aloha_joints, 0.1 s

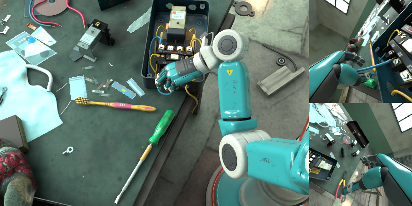R joints 117 44 -66 93 -100 104 -134, 376 -153 354, 0 0 -100, 100 0 0, 63, tips 10 -8 81, 14 69 82, 3 70 83, -8 70 80, -19 69 68. L joints 30 -1 -49 102 -43 -113 65, 357 54 71, 20 28 -94, -73 -60 -33, 22, tips 10 -15 82, 16 -47 82, 4 -47 83, -6 -27 43, -14 -26 39. Torso joints 358. Camera 183 343 719, 25 -33 -91, -87 -49 -6
[0.531, -0.020, -0.848, 1.782, -0.745, -1.976, 1.126, 0.35, 0.010, -0.015, 0.082, 0.016, -0.047, 0.082, 0.004, -0.047, 0.083, -0.006, -0.027, 0.043, -0.014, -0.026, 0.039, 2.050, 0.767, -1.159, 1.627, -1.742, 1.813, -2.340, 1.00, 0.010, -0.008, 0.081, 0.014, 0.069, 0.082, 0.003, 0.070, 0.083, -0.008, 0.070, 0.080, -0.019, 0.069, 0.068, 0.358]

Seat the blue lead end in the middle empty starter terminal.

[0.528, -0.022, -0.851, 1.782, -0.747, -1.976, 1.128, 0.34, 0.010, -0.015, 0.082, 0.016, -0.047, 0.082, 0.004, -0.046, 0.083, -0.006, -0.026, 0.044, -0.014, -0.026, 0.039, 2.050, 0.767, -1.159, 1.627, -1.743, 1.813, -2.340, 1.00, 0.010, -0.008, 0.081, 0.014, 0.069, 0.082, 0.003, 0.070, 0.083, -0.008, 0.070, 0.080, -0.019, 0.069, 0.068, 0.358]
